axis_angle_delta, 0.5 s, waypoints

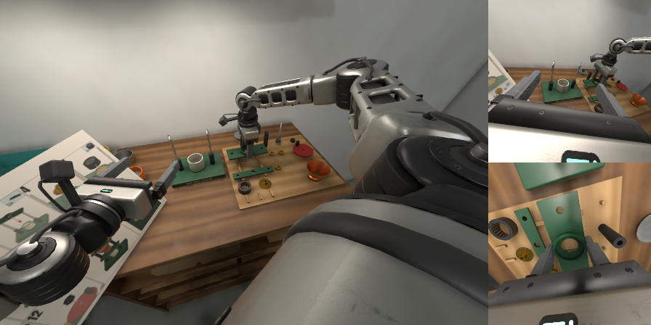R 460 -423 73, 0 0 -100, 88 -47 0, 58. L 431 -89 241, 63 -76 -17, -77 -64 0, 106. Base. Head -44 44. Camera 99 -58 500, 52 -50 -69, -70 -72 0

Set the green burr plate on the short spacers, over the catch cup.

right position: 1.9 3.0 11.7; gripper: 4.8
left position: 0.0 0.0 0.0
base: 0.0 0.0 0.0
